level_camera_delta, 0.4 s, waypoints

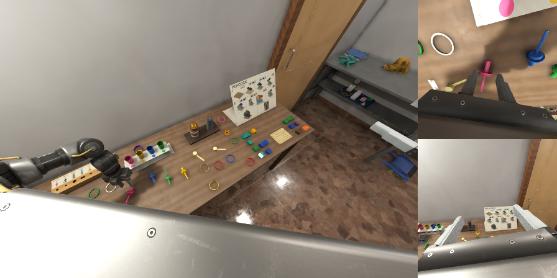R 441 231 227, -41 7 91, 88 -24 41, 110. L -433 737 223, 2 99 -17, 99 -1 11, 40. Base. Head 8 55. Camera 816, 0 82 57, 100 0 0

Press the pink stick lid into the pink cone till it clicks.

R501500500 L498503503499499500500 B500500500 E499500
